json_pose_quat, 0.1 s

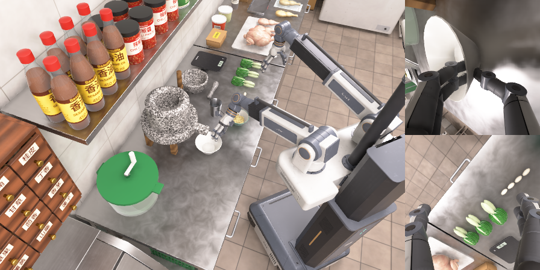R 664 -13 231, 0 0 -100, 0 100 0, 126, tips 0 -75 146, 12 74 147, -12 74 147. L 442 448 45, -27 65 -71, 27 -66 -71, 2, tips 0 8 143, 12 -11 146, -12 -10 146. Camera -446 923 1349, 57 -25 -79, -40 -92 1
{"right": {"position": [0.664, -0.013, 0.231], "rotation": [0.001, 0.000, -1.000, 0.000], "gripper": 0.126, "thumb": [0.000, -0.075, 0.146], "index": [0.012, 0.074, 0.147], "middle": [-0.012, 0.074, 0.147]}, "left": {"position": [0.442, 0.448, 0.045], "rotation": [0.374, -0.906, -0.181, 0.076], "gripper": 0.002, "thumb": [0.000, 0.008, 0.143], "index": [0.012, -0.011, 0.146], "middle": [-0.012, -0.010, 0.146]}}

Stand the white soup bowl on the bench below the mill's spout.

{"left": {"position": [0.442, 0.449, 0.044], "rotation": [0.373, -0.907, -0.181, 0.077], "gripper": 0.008, "thumb": [0.000, 0.011, 0.143], "index": [0.012, -0.014, 0.145], "middle": [-0.012, -0.013, 0.145]}}
